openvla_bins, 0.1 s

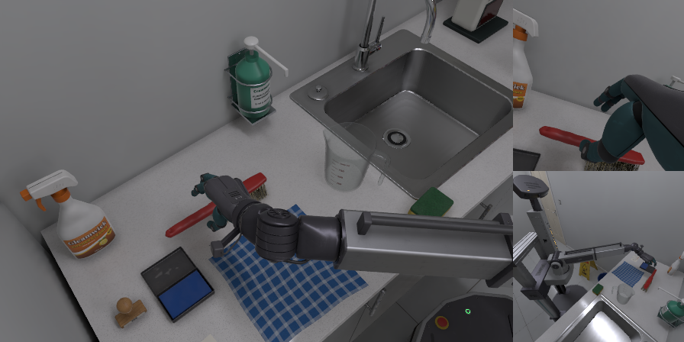R -106 75 891, -43 33 84, -37 -91 18, 57, tips 15 11 122, 24 84 123, 6 84 123, -9 31 78, -18 32 70. Camera 923, -3 -60 -80

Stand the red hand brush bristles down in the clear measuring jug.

126 130 133 133 131 118 157 128 128 128 128 128 128 128 128 128 128 128 128 128 128 128
